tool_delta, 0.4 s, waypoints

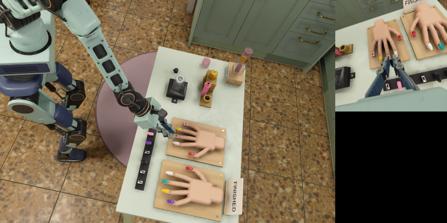R 139 955 427, 63 77 -12, -18 0 -98, 12. Camera 1021, 12 87 48, 99 -13 0

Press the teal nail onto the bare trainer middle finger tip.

R499491508501501500488
